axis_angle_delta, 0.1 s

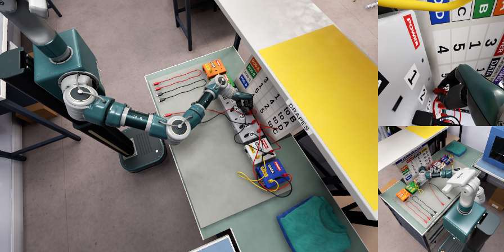R 712 -294 889, 8 -75 -66, 99 0 11, 0, tips 9 43 122, 15 63 127, 7 45 63, -10 43 56, -22 42 51. Base. Camera 324 -592 1723, 9 37 -92, 93 -35 -5

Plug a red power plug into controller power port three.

position: -0.7 -0.3 -1.2; rotation: 0.14 0.97 -0.19 1.4; thumb: 1.0 2.8 -1.5; index: 0.7 -3.8 -1.9; middle: 0.0 0.0 0.1; ring: 0.0 0.0 0.1; little: 0.0 0.0 0.0
base: 0.0 0.0 0.0
